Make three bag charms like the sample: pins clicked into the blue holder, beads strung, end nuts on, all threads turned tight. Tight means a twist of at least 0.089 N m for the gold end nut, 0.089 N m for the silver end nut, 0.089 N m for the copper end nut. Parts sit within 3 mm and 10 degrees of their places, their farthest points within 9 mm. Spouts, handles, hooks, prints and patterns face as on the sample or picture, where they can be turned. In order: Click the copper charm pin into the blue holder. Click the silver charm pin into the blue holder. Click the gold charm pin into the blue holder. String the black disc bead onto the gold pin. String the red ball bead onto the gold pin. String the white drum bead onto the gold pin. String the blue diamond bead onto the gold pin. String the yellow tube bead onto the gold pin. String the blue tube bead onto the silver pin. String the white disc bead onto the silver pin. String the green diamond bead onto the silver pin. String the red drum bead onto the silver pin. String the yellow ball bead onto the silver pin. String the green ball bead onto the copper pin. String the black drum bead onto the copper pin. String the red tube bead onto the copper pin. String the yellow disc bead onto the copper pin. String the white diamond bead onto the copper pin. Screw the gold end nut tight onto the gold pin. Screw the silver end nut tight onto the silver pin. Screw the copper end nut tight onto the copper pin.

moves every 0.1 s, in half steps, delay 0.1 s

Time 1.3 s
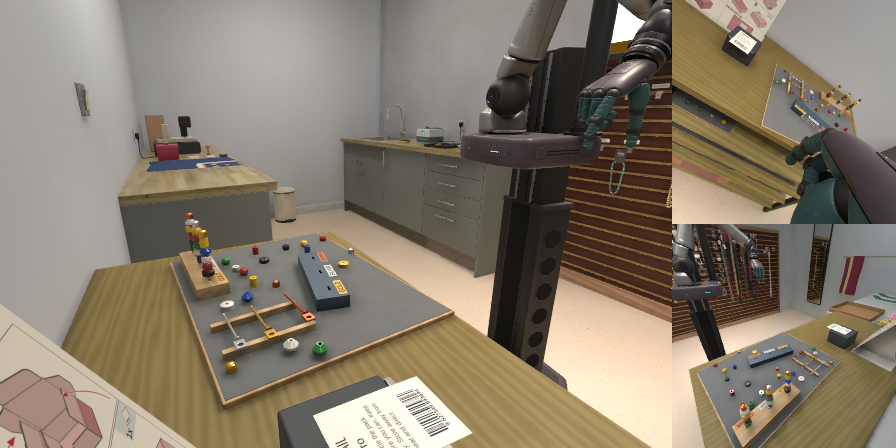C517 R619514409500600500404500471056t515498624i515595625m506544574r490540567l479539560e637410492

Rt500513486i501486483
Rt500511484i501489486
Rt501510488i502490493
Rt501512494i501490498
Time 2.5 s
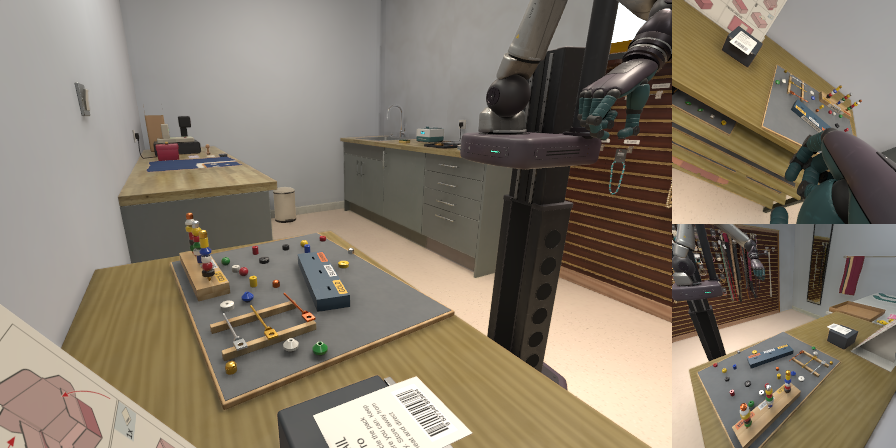C517 R619514408500600500404500471015t517525606i517567608m506544574r490540567l479539560e637411491

Rt500502499i500497499m500499500r500501499l500500499 B501501500
Rt500501500i500501500m500500501 B504506500
Rr500500501l500500501 B509516500
B516527500
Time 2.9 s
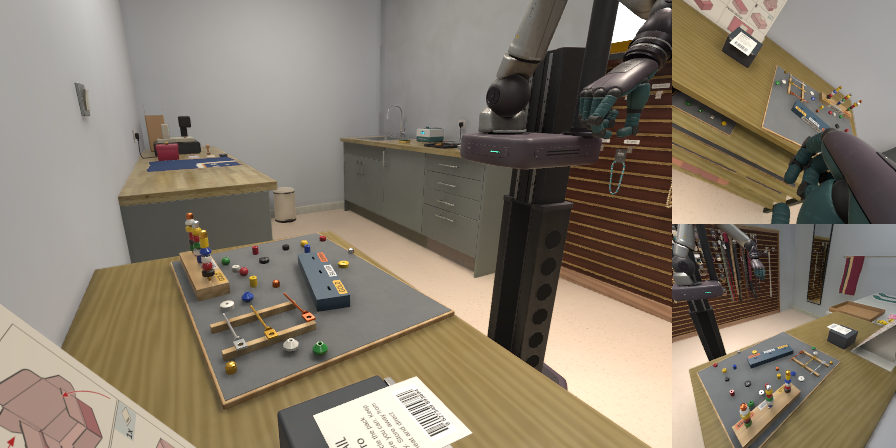C517 R619514407500600500404500471011t517528606i518565607m506543574r490541565l478539559e637411490

B522537500
B527545500
Rl501500500 B530551500
B532555500
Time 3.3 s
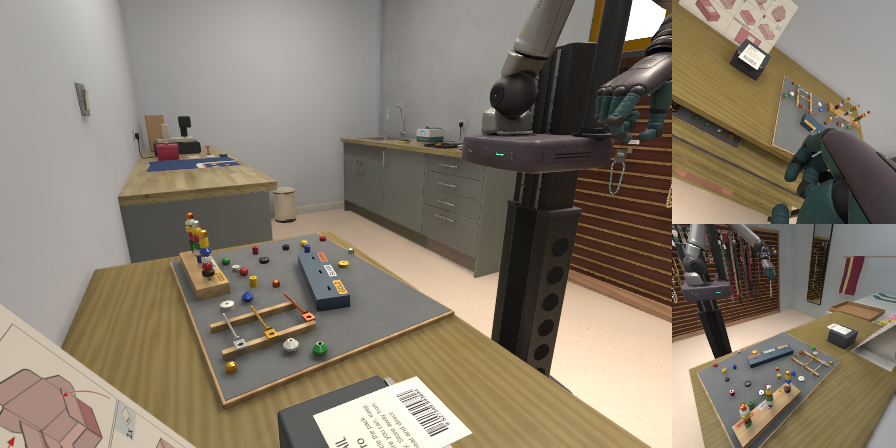C517 R614514388500600500404500471013t517527606i518566607m506544574r490540566l478539560e633411473

B533556500
B533556500
B531553500
B528548500
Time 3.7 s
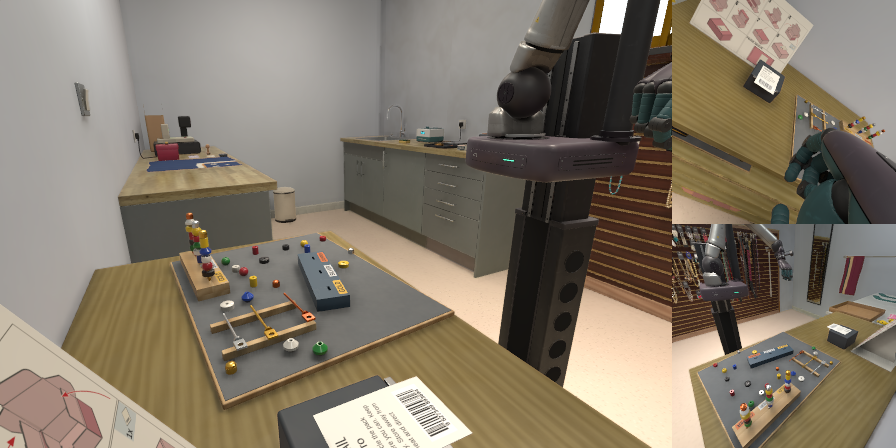C517 R607514361500600500404500471013t517527606i518566607m506544574r490540566l479539560e626411447

B524541500
B519533500
B514523500
B508512500
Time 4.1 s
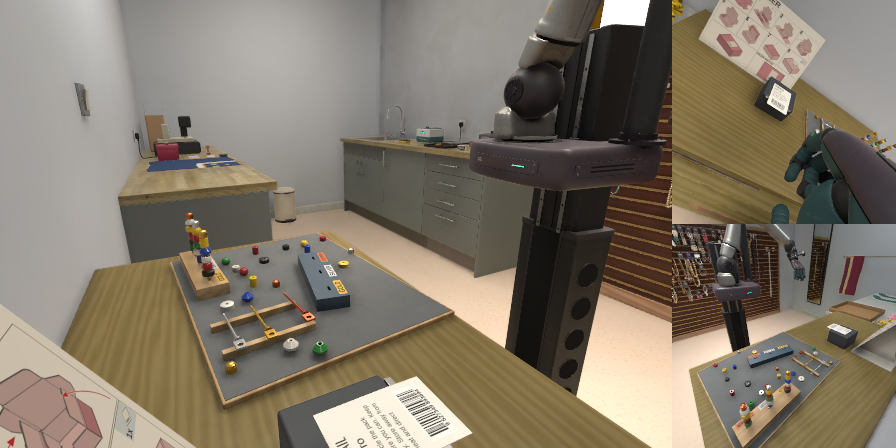C517 R603514342500600500404500471013t517527606i518566607m506544574r490540566l479539560e621410427

hold
hold
hold
hold
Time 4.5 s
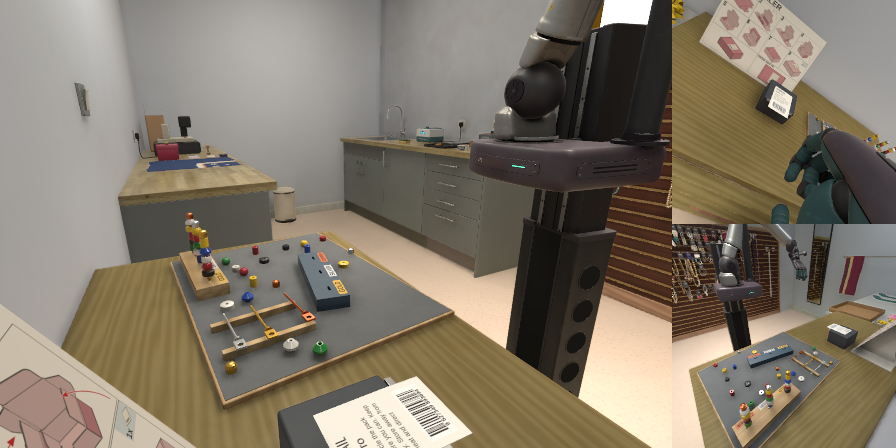C517 R602514341500600500404500471013t517527606i518566607m506544574r490540566l479539560e620410424

hold
hold
hold
hold
hold
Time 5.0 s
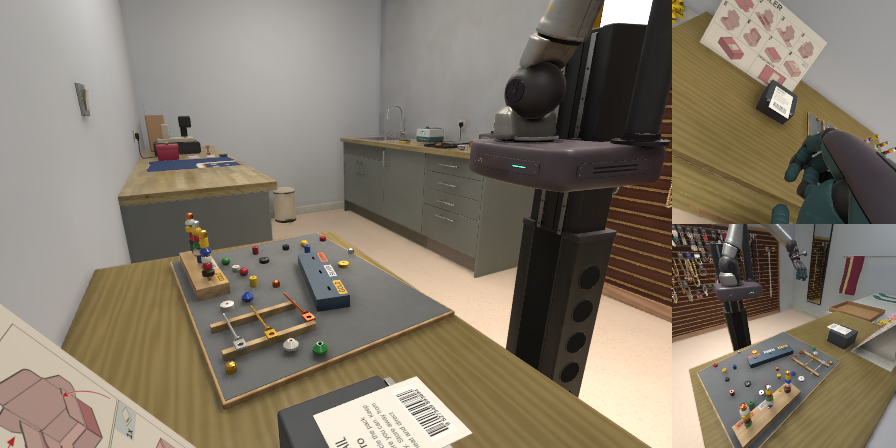C517 R602514341500600500404500471013t517527606i518566607m506544574r490540566l479539560e620411423

R498500501
R494502501
R488504500502500499500
R483506498503500498500e488504486
R477508497504498500500e483506482
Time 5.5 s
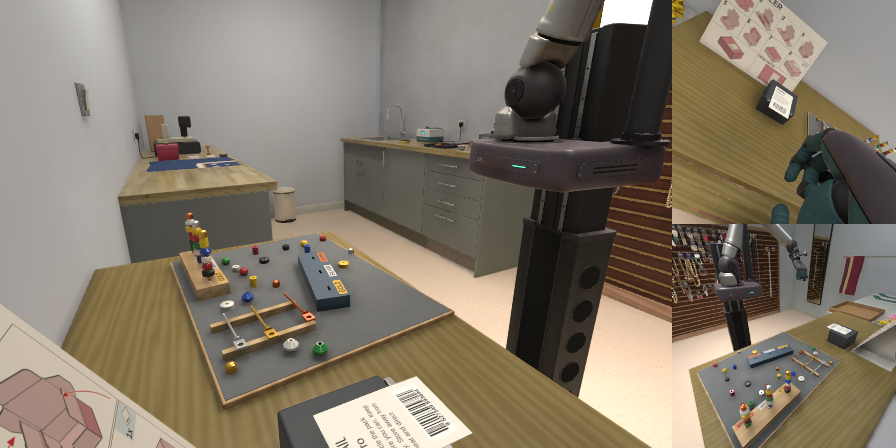C517 R601515340500600501404500471013t517527606i518566607m506544574r490540566l479539560e620411423

R472510495506498499500e478506480
R468512495505498497500e477506479
R464514493505500497500e472508479
R458516494507500496500e467508477
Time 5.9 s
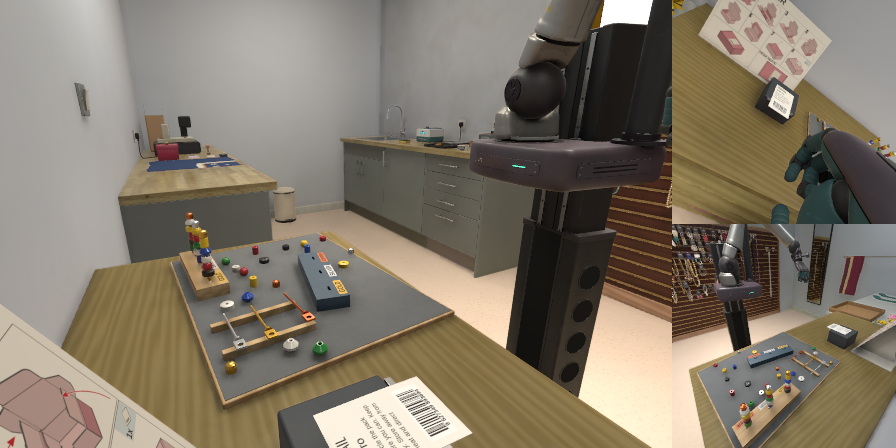C517 R596517339501600504404503471013t517527606i518566607m506544574r490540566l479539560e616411420

R453518494507498496500e461510476
R447520495508498493500e455510477
R442522496508498493500e451512477
R436524497507498492500e443514477
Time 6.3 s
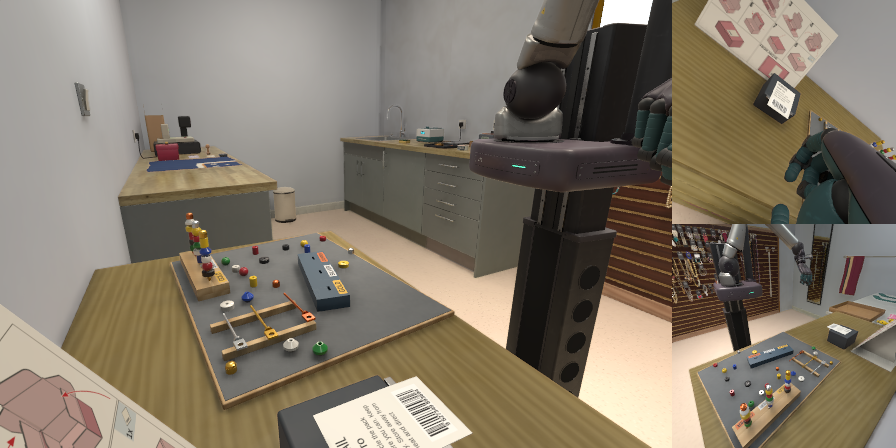C517 R588520338504599509405507470013t517527606i518566607m506544574r490540566l479539560e610413416

R433526499507498492500e438514480
R429528503509496491500e431516484
R424532508508496489500e426518486
R420534513508496489500e419520490
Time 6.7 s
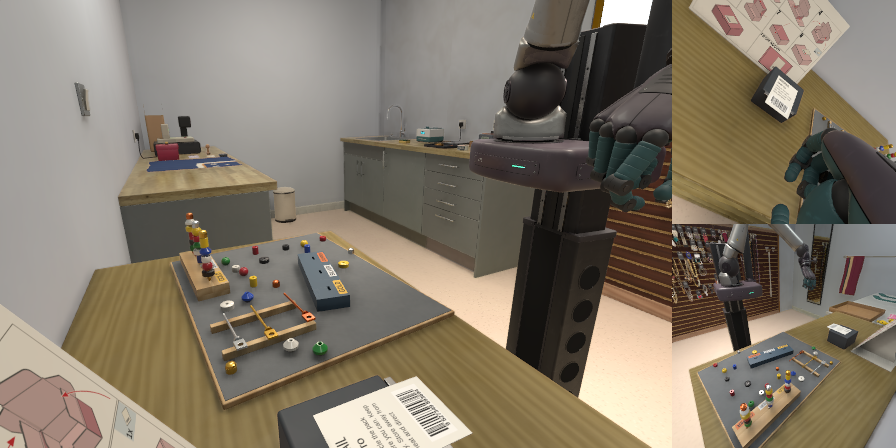C517 R576525338509599514406513469013t517527606i518566607m506544574r490540566l479539560e599415412

R418536518507494487500e413522496
R416536522507494487500e410524502
R415536525506494485500e406526512
R414534527503494485500e403528520
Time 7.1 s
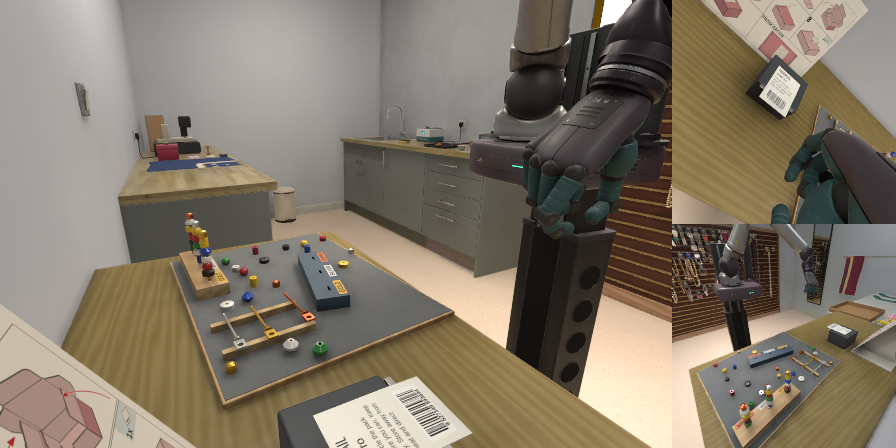C517 R562531341516597519408522467013t517527606i518566607m506544574r490540566l479539560e585419412

R415530532500494484500e403528531
R414526534497494483500e403528540
R413520537494496485500e407530550
R413514537492496486500e410530560
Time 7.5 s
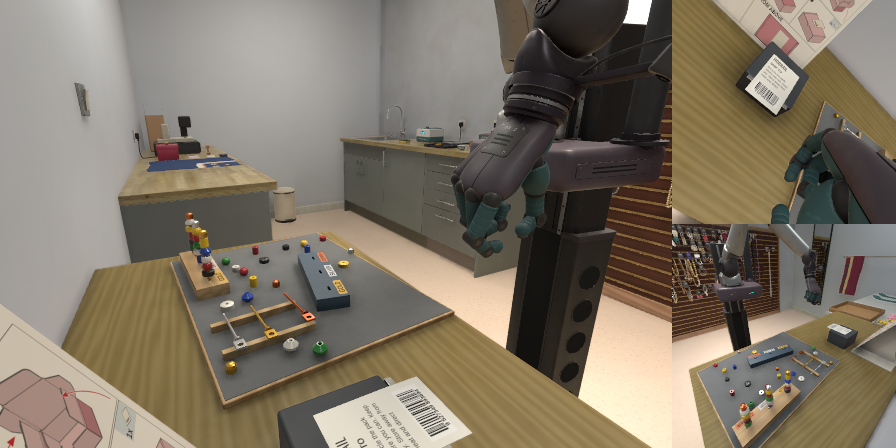C517 R547537346525595521412531463013t517527606i518566607m506544574r490540566l479539560e568424417

R412510540489496488500e416532568
R412504540487498489500e420532574
R412498543485498490500e428532580
R413492544484500493500e435530585
